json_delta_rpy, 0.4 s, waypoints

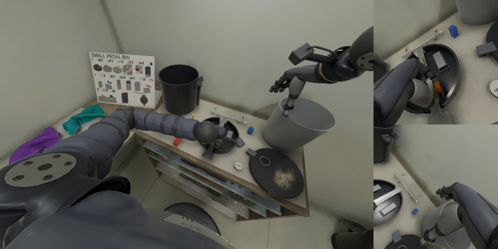R 536 -115 282, 0 0 -100, 96 30 0, 96, tips 15 -12 123, 21 106 124, 4 106 125, -13 107 122, -28 104 102. L 452 19 37, -2 -16 -99, -100 6 1, 12, tips 15 -28 124, 15 -65 125, 7 -45 63, -10 -43 56, -22 -42 51. Base. Camera 119 31 547, 58 26 -77, 41 -91 0

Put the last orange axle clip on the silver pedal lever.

{"right": {"position": {"x": 0.3, "y": 0.8, "z": -0.1}, "rotation": {"roll": 0.0, "pitch": -0.1, "yaw": -0.4}}, "left": {"position": {"x": 2.6, "y": -1.0, "z": -2.0}, "grip": 0.11, "thumb": {"thumb_x": 0.0, "thumb_y": 1.0, "thumb_z": 0.0}, "index": {"index_x": 0.0, "index_y": -1.0, "index_z": 0.0}, "middle": {"middle_x": 0.0, "middle_y": 0.0, "middle_z": -0.1}, "ring": {"ring_x": -0.1, "ring_y": -0.3, "ring_z": -0.3}, "little": {"little_x": 0.8, "little_y": 0.8, "little_z": -0.1}}}
